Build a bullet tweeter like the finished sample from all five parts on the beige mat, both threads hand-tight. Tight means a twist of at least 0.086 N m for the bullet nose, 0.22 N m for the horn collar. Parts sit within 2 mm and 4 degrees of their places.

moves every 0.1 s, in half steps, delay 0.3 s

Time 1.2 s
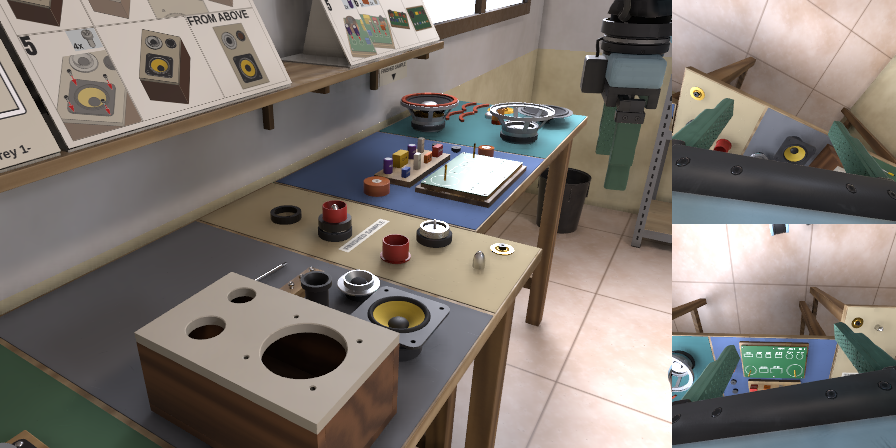C526 R626542504501600500468500405110e667524558 L578559401500600500468500405110e626512340

hold
B501501500
B504505500
B509511500
B513516500
B517521500
B520525500
B523528500
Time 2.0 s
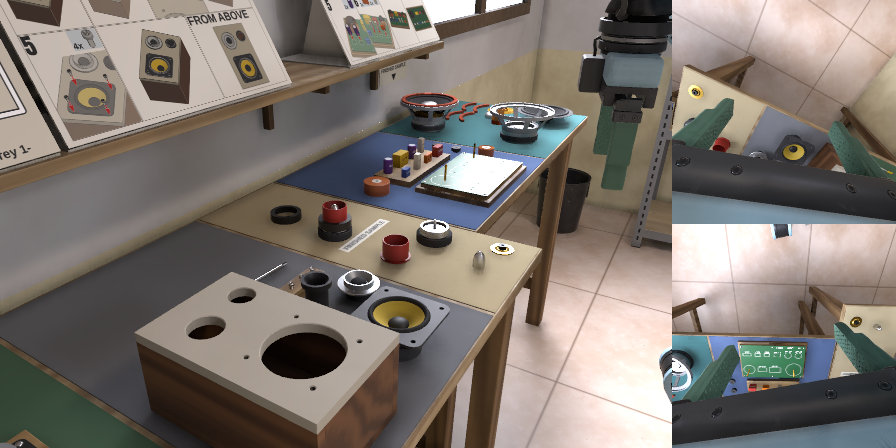C526 R624542503501600500468500405110e665524557 L576559399500600500468500405110e624512338

B525531501
B527534501
B528535500
B530536500
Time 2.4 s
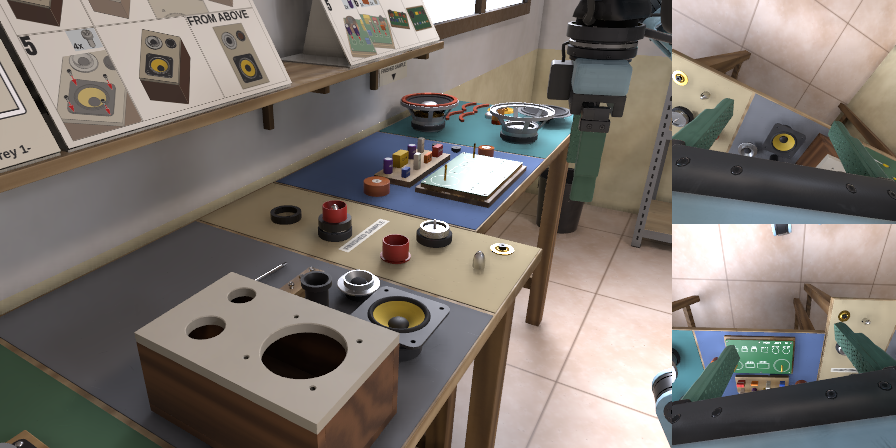C526 R612542495501600500468500405110e653524550 L565559392500600500468500405110e612512331

B530536500
B528535500
B526534500
B525531501
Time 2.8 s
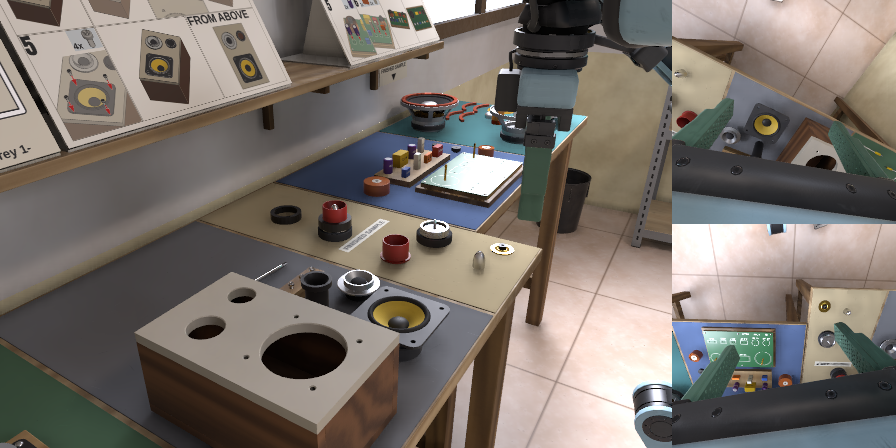C526 R595542484501600500468500405110e636524539 L548559381500600500468500405110e596512320

B523528501
B520525500
B517521500
B513515500
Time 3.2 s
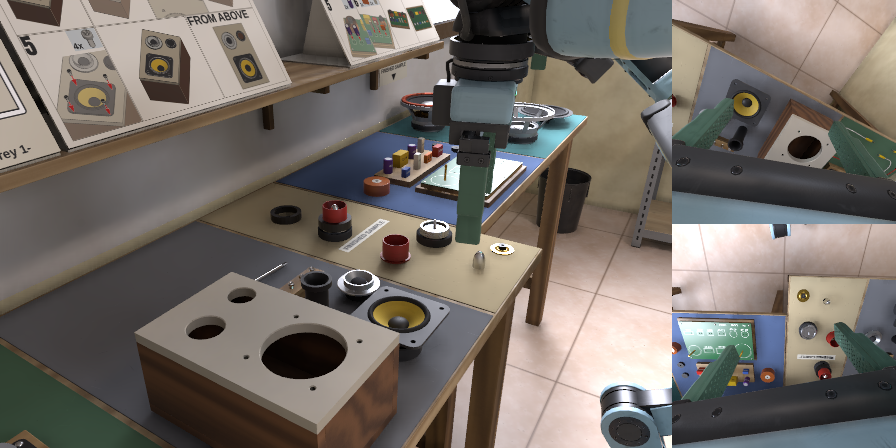C526 R579542474501600500468500405110e620524529 L532559371500600500468500405110e580512310

B509510500
B504506500
hold
hold
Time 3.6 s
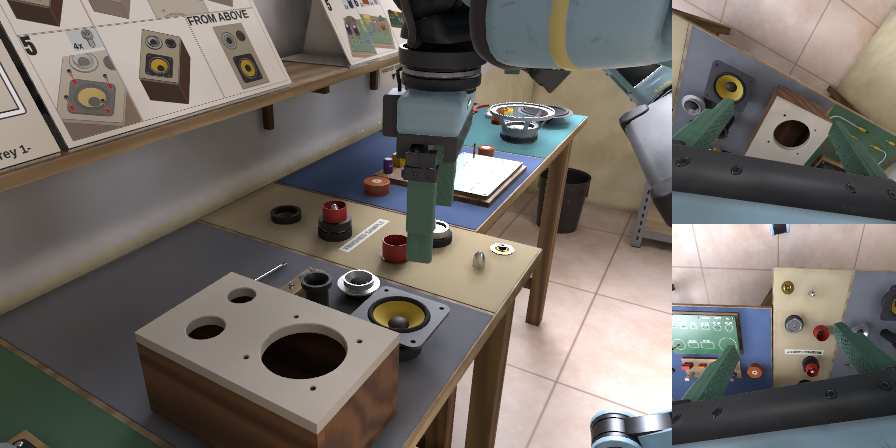C526 R568542467501600500468500405110e609524522 L521559364500600500468500405110e569512304

hold
hold
hold
hold
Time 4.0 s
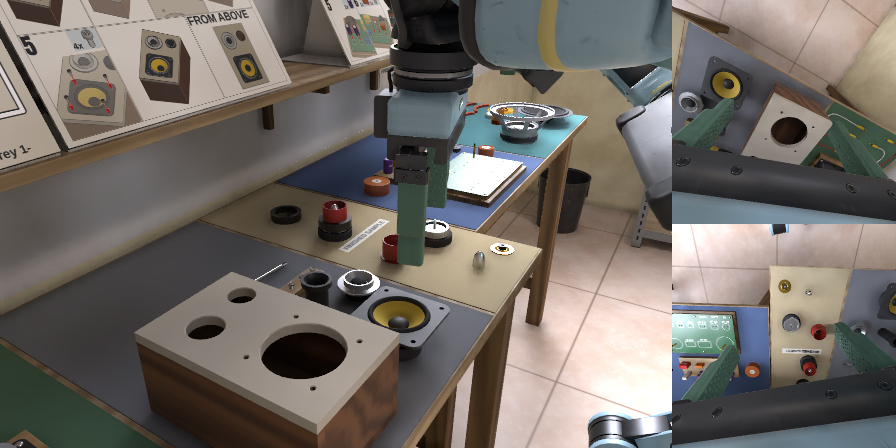C526 R567542466501600500468500405110e608524521 L520559363500600500468500405110e568512302

hold
hold
R503524498500492500460
R505550497500482500460
R505574497500478500460
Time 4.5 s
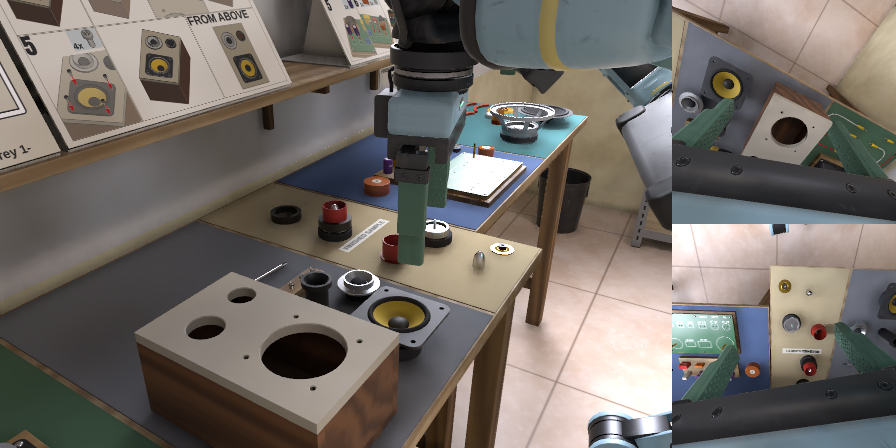C526 R567542467501600500468500405110e608524521 L520559363500600500468500405110e568512303

R507588496500476500460e496542527
R508596494500474500460e499542527
R508596494500474500500e494546523
R510596493500476500500e493548522
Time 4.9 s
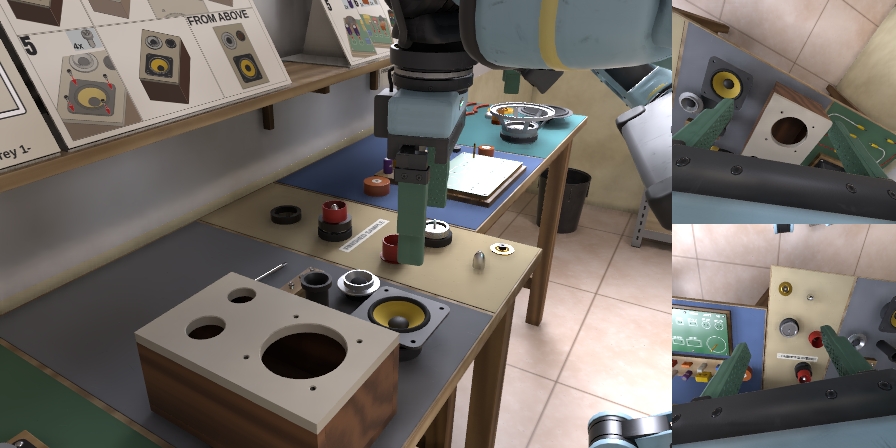C526 R568551466501600500479500402074e607529524 L520559363500600500468500405110e568512303

R510598493500476500500e493548519
R510596493500474500500e492550517
R510596493498474501500e492550513
R507596493498476501500e492552513
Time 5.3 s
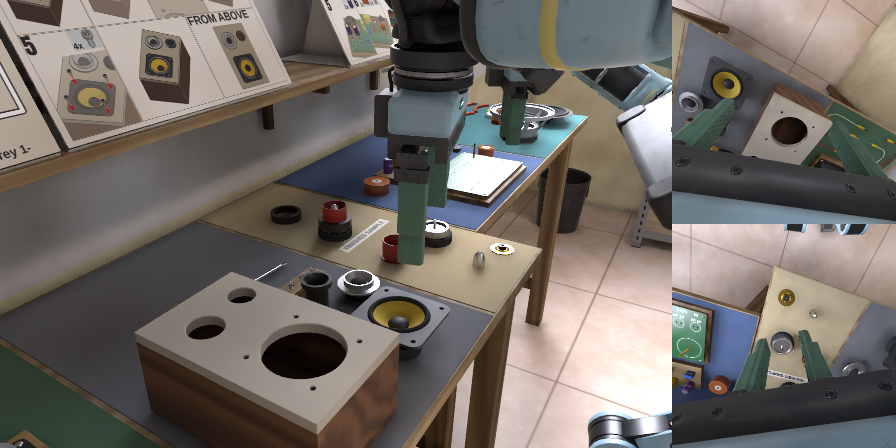C526 R570573465501600500498500400034e606539530 L520559363500600500468500405110e568512302

R508596494500476500500e492548510
R507584496500480500500
R503566498500486500500
R502538499500492500500
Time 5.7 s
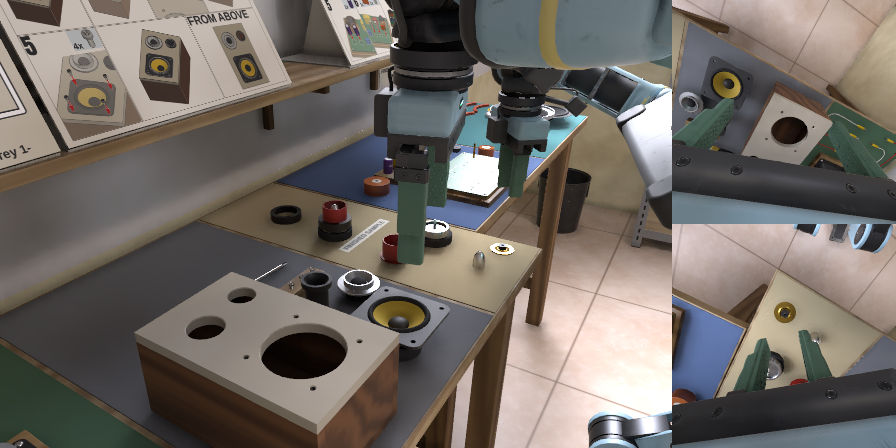C526 R572594463500600500517500401034e604550533 L520559363500600500468500405110e568512302

R500512500
hold
hold
R497514502
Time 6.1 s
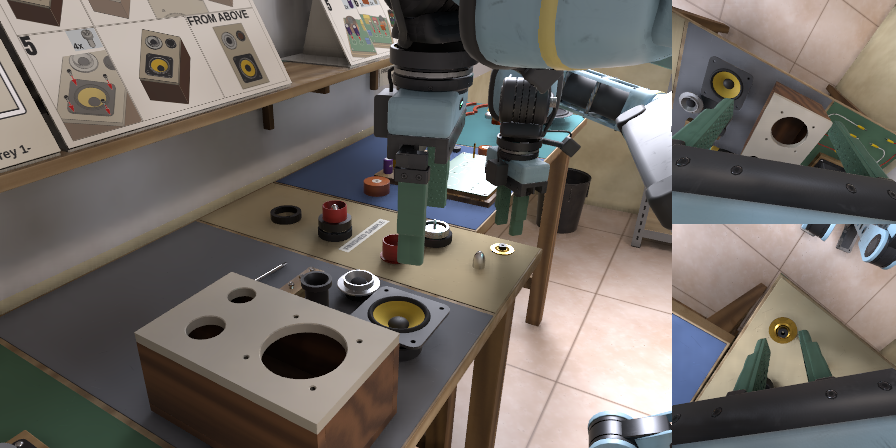C526 R573609462500600500528500404034e603558534 L520559363500600500468500405110e568512302

R494528502
R494532502
R496526501501500502500
R500522500
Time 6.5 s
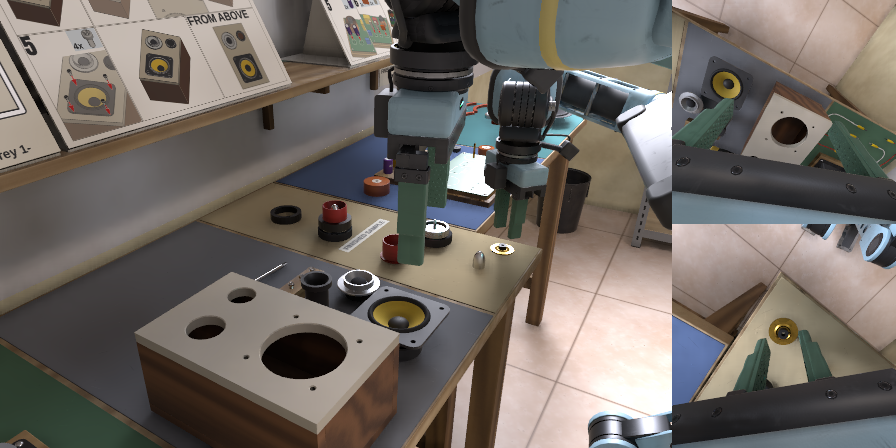C526 R573611463500600500528500404034e603559534 L520559363500600500468500405110e568512302

R500518500
R500510500
R500504500
hold
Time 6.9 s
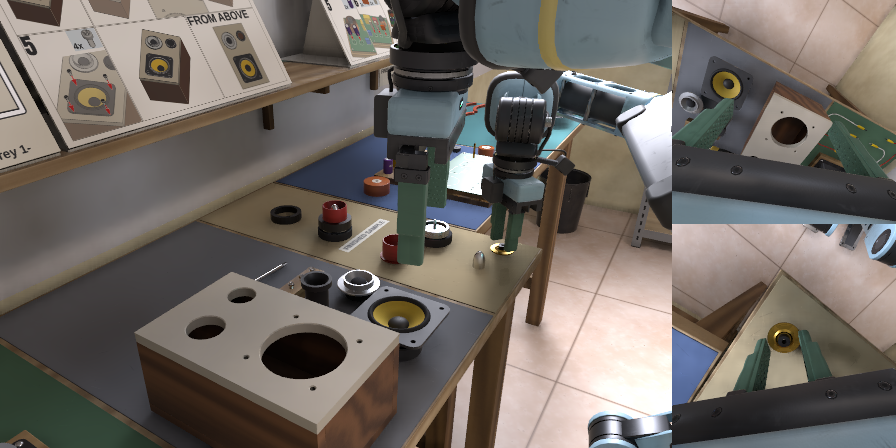C526 R572617463500600500528500404034e602562534 L520559363500600500468500405110e568512302

hold
R500500500500500500466
hold
hold
hold
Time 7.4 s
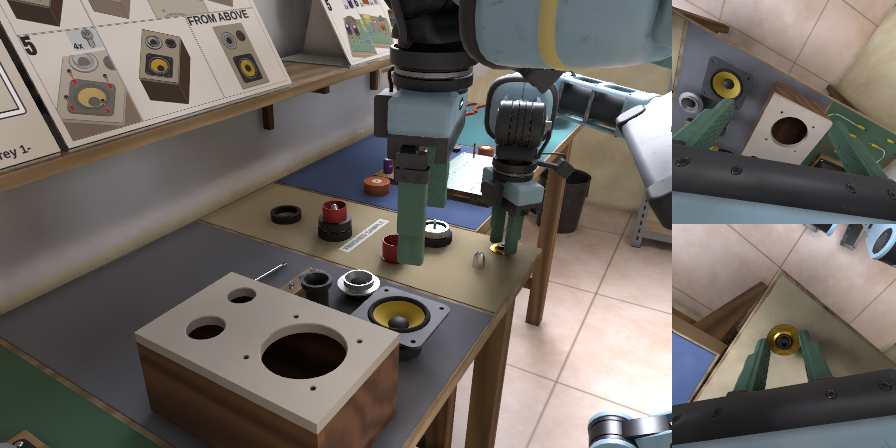C526 R572618463500600500528500404034e602563534 L520559363500600500468500405110e568512302

hold
hold
R498496501
R489472505500494500500e504482502
R473450511500488500500e502468496
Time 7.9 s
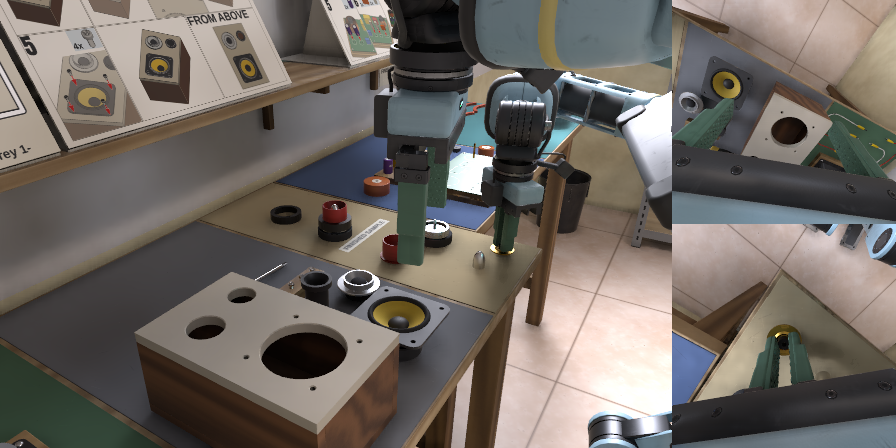C526 R572618463500600500528500404013e602563534 L520559363500600500468500405110e568512302

R449452520500484500500
R425468529500480500500
R414472534500480500500
R417468534500480500500
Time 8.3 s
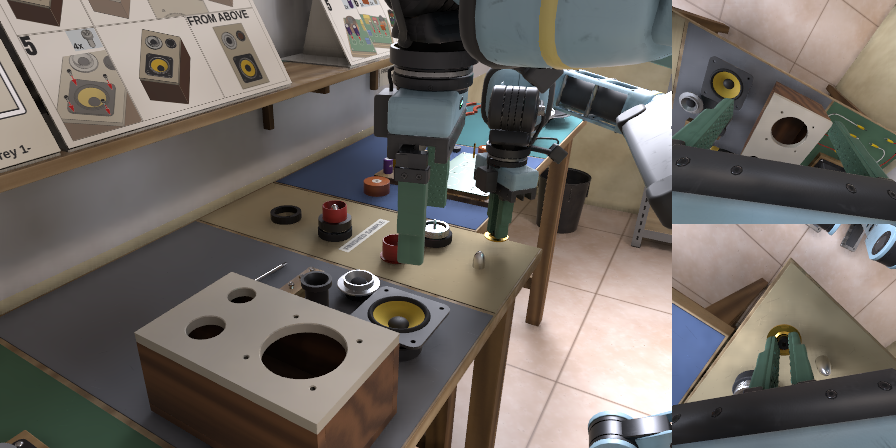C526 R568610464500600500534500406013e602560534 L520559363500600500468500405110e568511302

R428478529501484502500
R445494523501488502500
R469502511501492502500
R491502504
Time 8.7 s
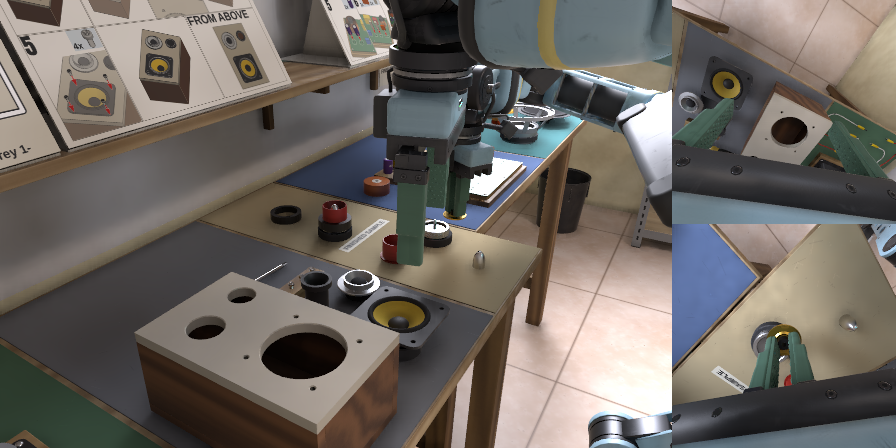C526 R548604472500600499549499413013e598559531 L520559363500600500468500405110e568511302

R500500500
hold
R499502498
R498510497499500498500
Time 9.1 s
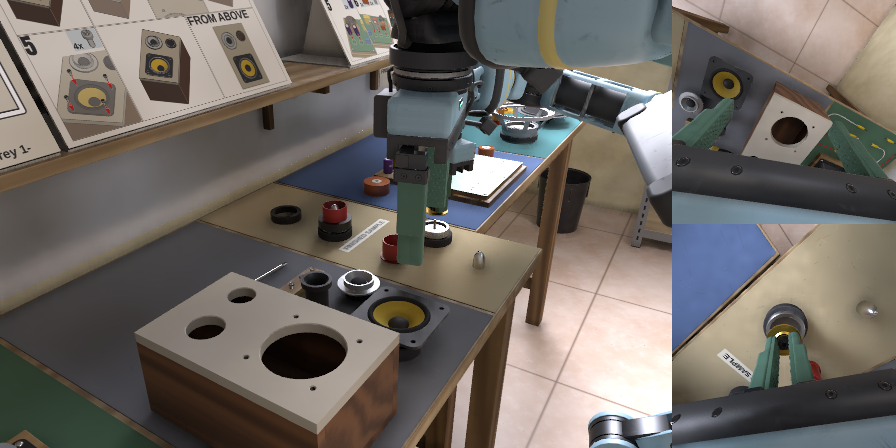C526 R544604474500600500552500415013e597559530 L520559363500600500468500405110e568511302

R498518497e496504498
R498520497e495502496
R501518497
R500516500500500500500
R501518502
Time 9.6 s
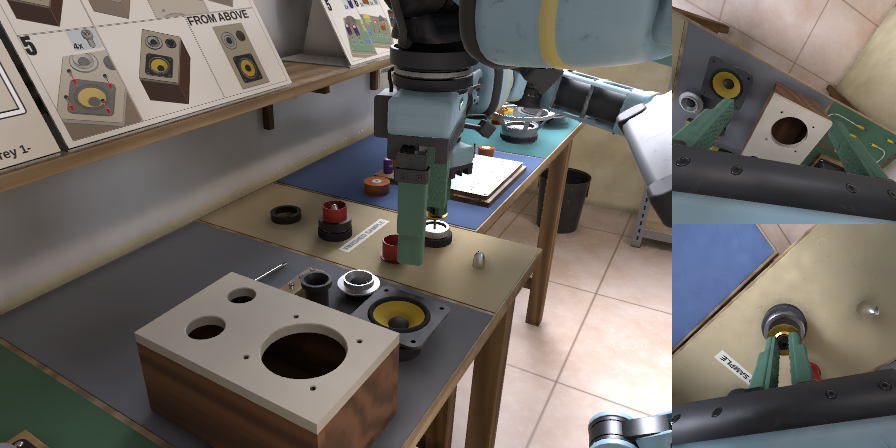C526 R544606473500600499552499414013e597560530 L520559363500600500468500405110e568512302

R500518500
R500514500
hold
R500502500
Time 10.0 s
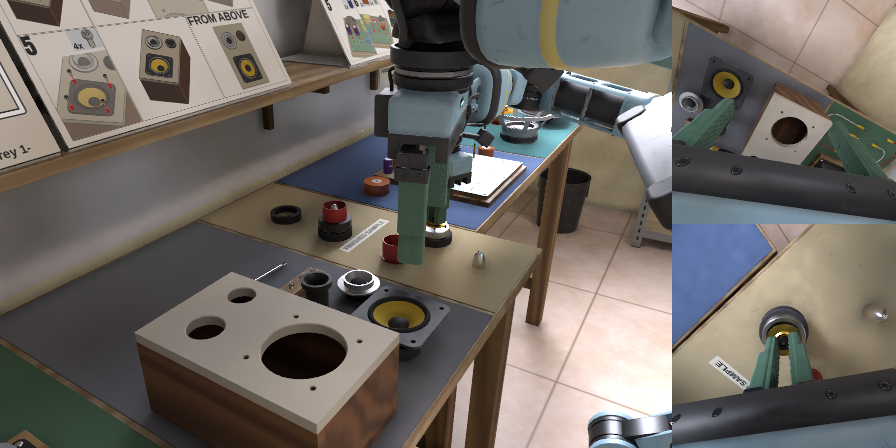C526 R544610473501600499552499414013e597561530 L520559363500600500468500405110e568512302

hold
hold
R500500500500500500527
hold
hold
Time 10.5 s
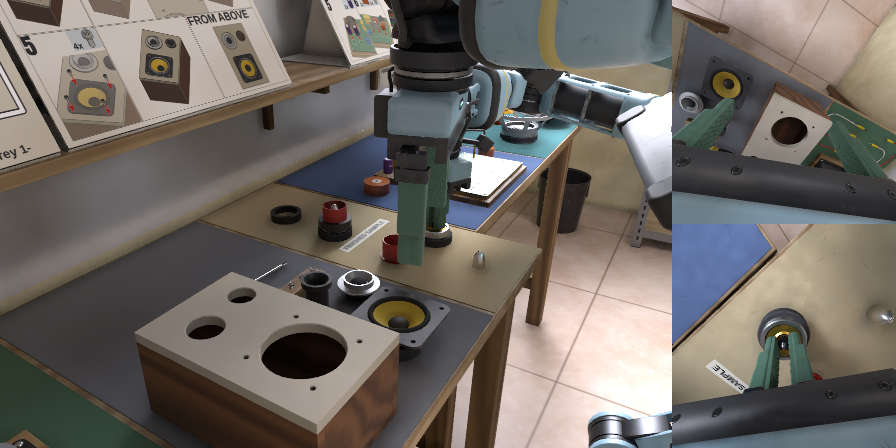C526 R544612473501600499552499414013e597562530 L520559363500600500468500405110e568512303

hold
hold
hold
R502484496500502500500
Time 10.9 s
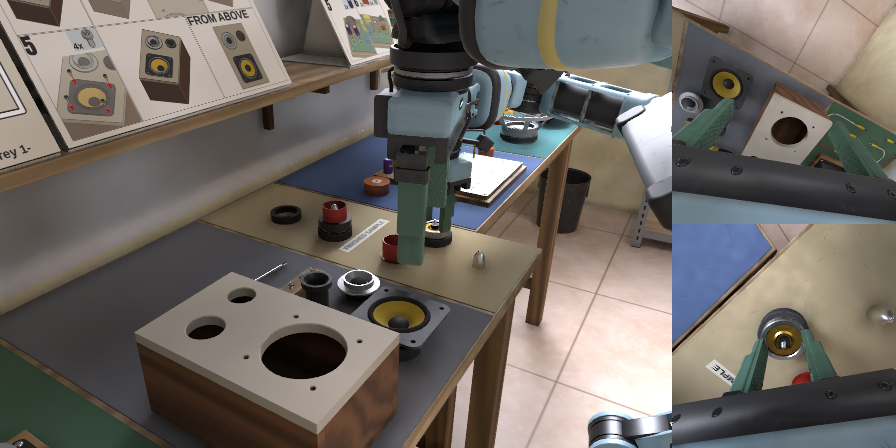C526 R544612473501600499552499414040e597562530 L520559363500600500468500405110e568512303

R506454491500504500500
R518446469500504500500
R533466439500506500500
R544492419500506500500e474478472
R548504414500506500500
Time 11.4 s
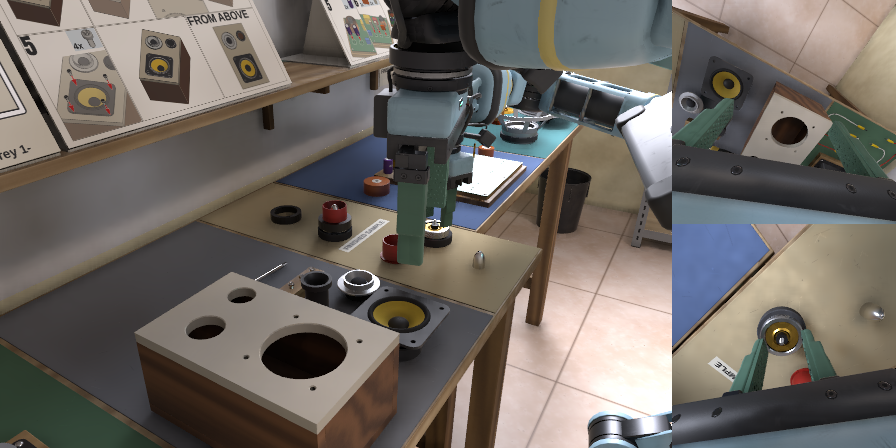C526 R545607472501600499551499414040e596560530 L520559363500600500468500405110e568512303

R544520422500506500500
R531538443500506500500
R519538468
R507518488
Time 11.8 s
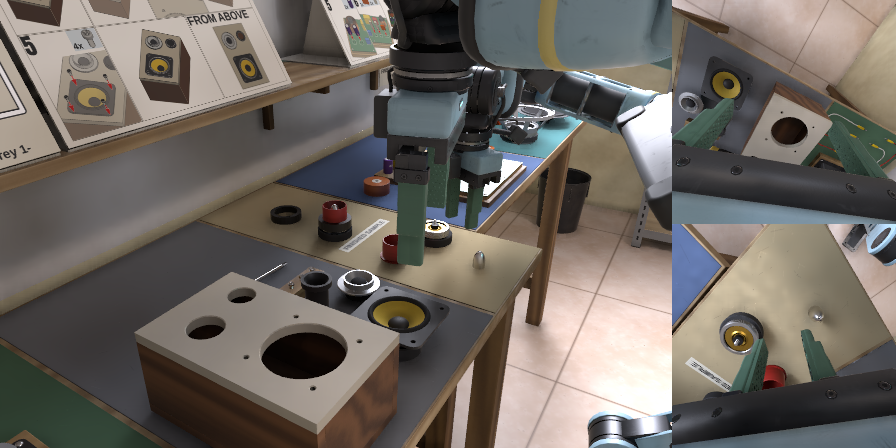C526 R553604457500600500547500412040e591555524 L520559363500600500468500405110e568512303

R502504499
hold
R500500500
R501508502
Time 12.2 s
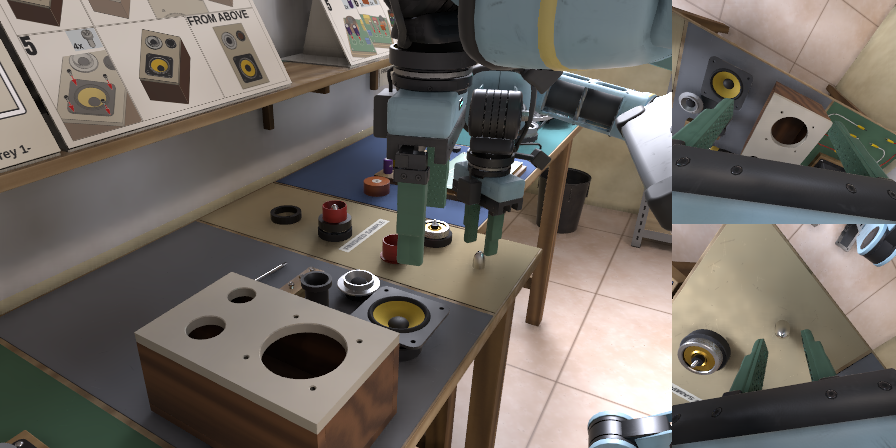C526 R558610448500600500544500410040e587558520 L520559363500600500468500405110e568512303

R503522505
R503530505
R501526502
R500522500
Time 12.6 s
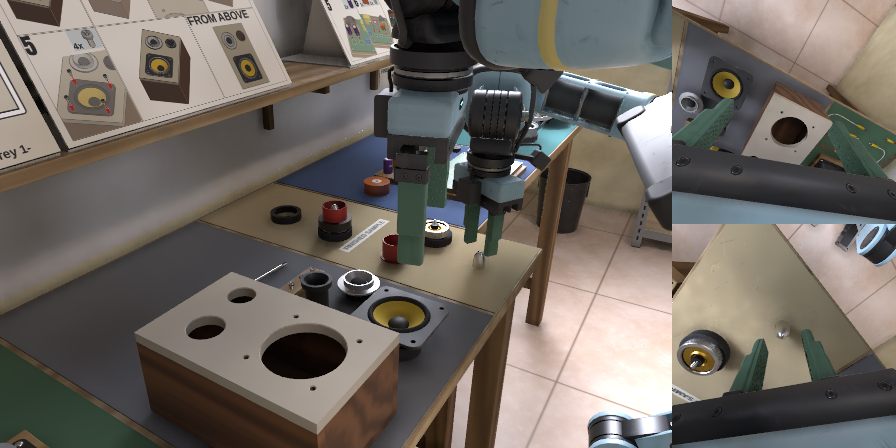C526 R558611448500600500544500410040e587558520 L520559363500600500468500405110e568512303

R502520499
R500516500
R500508500
hold
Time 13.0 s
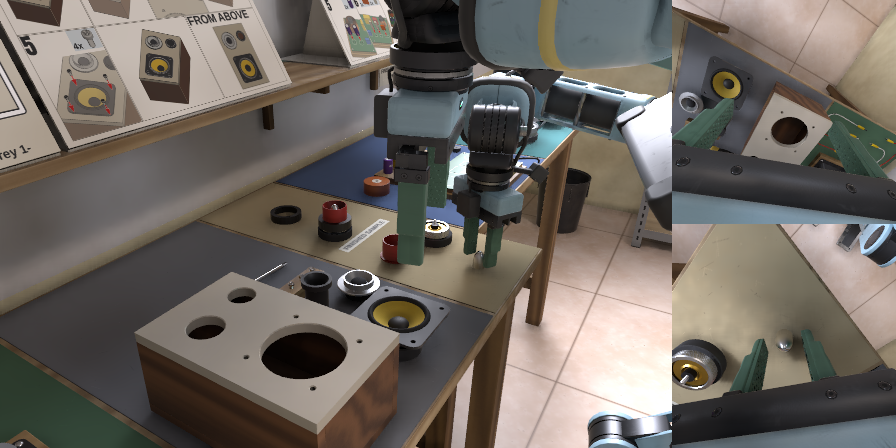C526 R559616449500600500544500410040e587562521 L520559363500600500468500405110e568512303

hold
R500500500500500500460
hold
hold
hold
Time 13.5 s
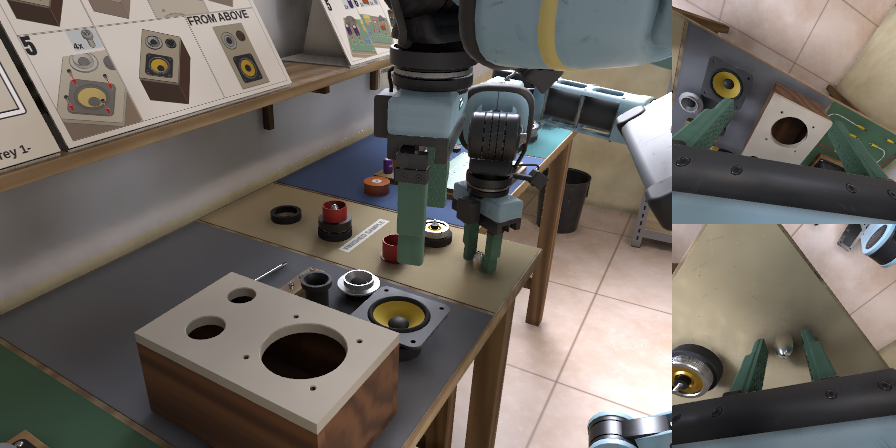C526 R559618449500600500544500410040e587563521 L520559363500600500468500405110e568512303

hold
hold
R496486505500498500500
R493460514500496500500e511476509
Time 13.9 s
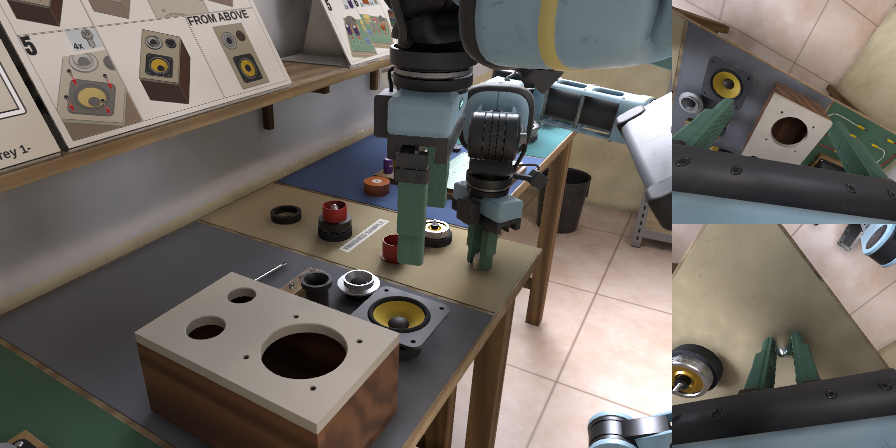C526 R559618449500600500544500410019e587563521 L520559363500600500468500405110e568512303

R481450532500496500500e519468514
R466458557500494500500
R457468572500492500500
R453468577500494500500
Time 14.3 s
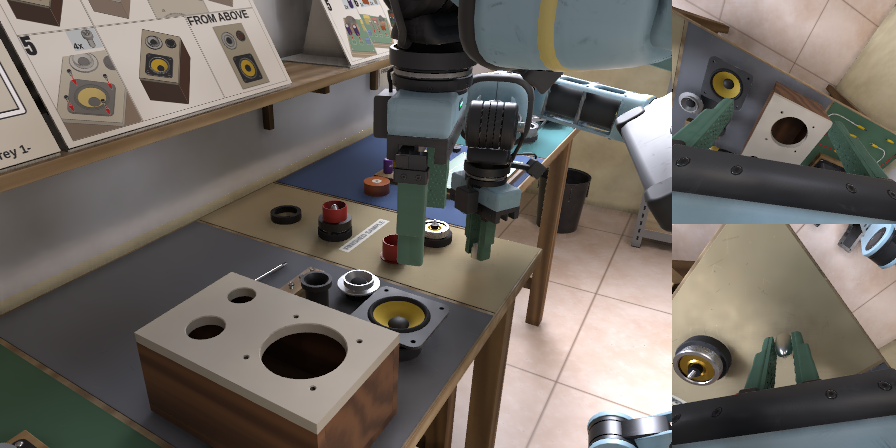C526 R558613451500600500546500411019e588561522 L520559363500600500468500405110e568512303

R457472568500494500500
R466486557
R478500539502496499500
R491502518
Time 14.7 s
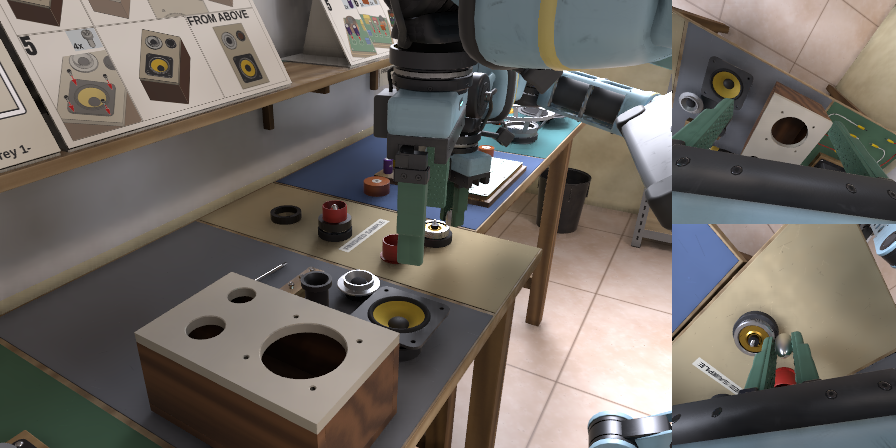C526 R547605468500600499551499414019e595558529 L520559363500600500468500405110e568512302

R498500504501500502500
hold
R499500498
hold
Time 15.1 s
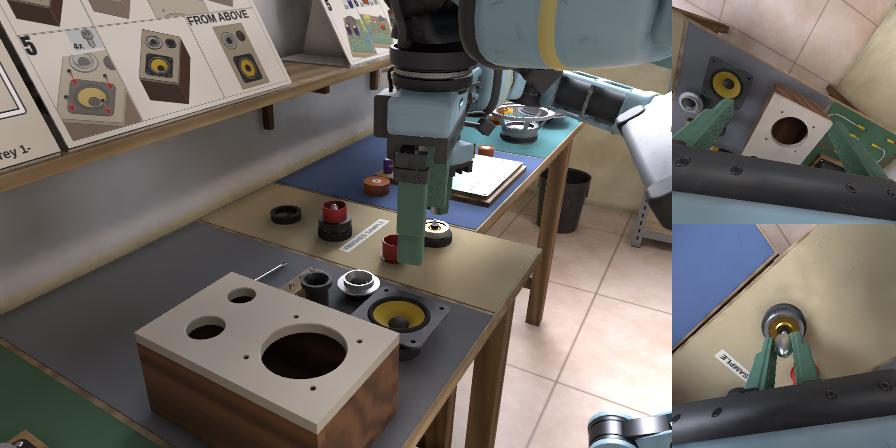C526 R544605473501600500553499415019e597559530 L520559363500600500468500405110e568512302

hold
R499500498
hold
hold
hold
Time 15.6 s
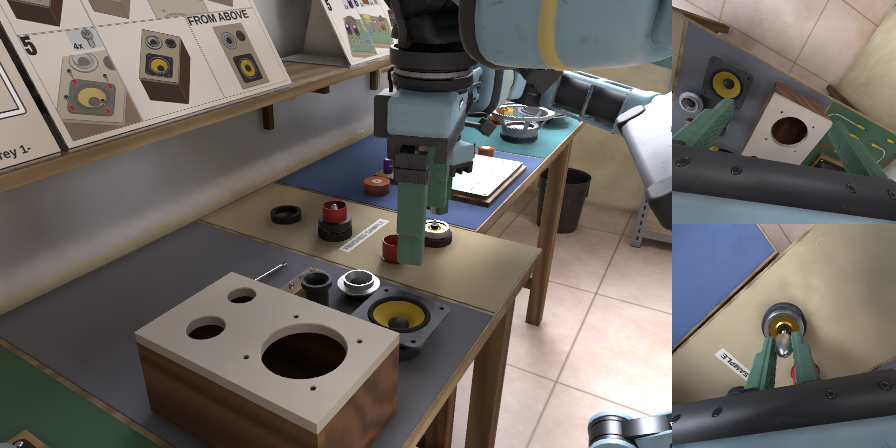C526 R544605473500600500552500415019e597559530 L520559363500600500468500405110e568512302

R501514502
R501526502
R501526502499500498500
R500518500
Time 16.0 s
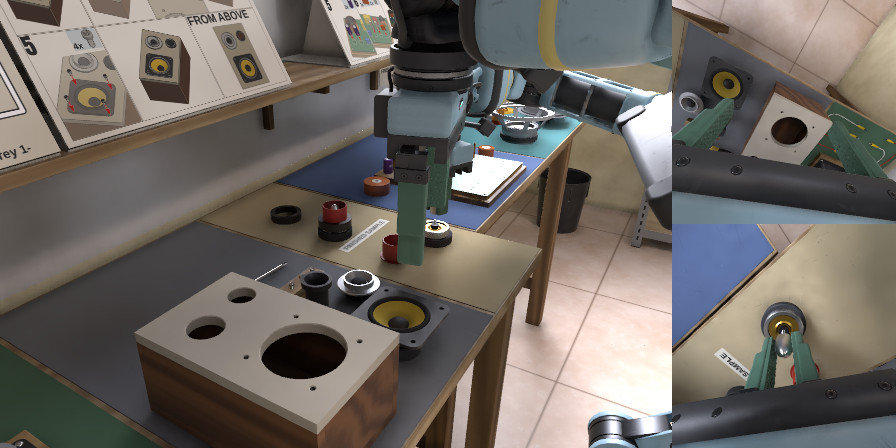C526 R544605473500600500552500415019e596559530 L520559363500600500468500405110e568512303

R500510500
hold
hold
R500502500500546500500e503490501
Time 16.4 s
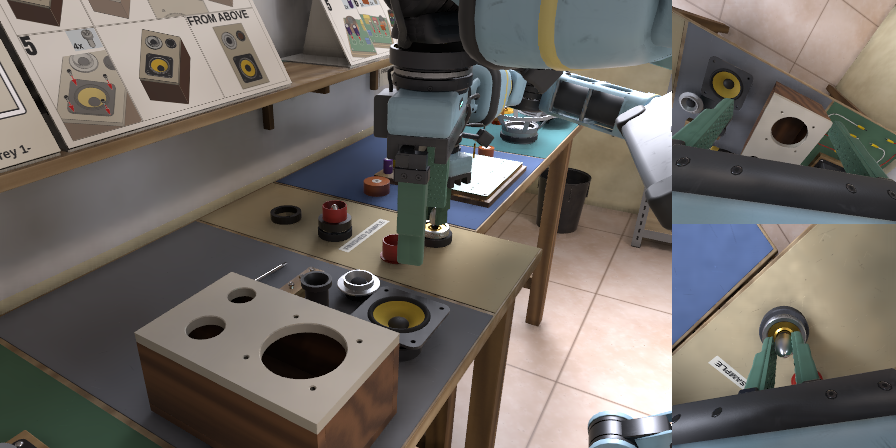C526 R544610473501600499552499415019e597561530 L520559363500600500468500405110e568512303

R500502500500590500500
R500502500500606500500
R500502500500606500500e499494498
R500502500500606500500
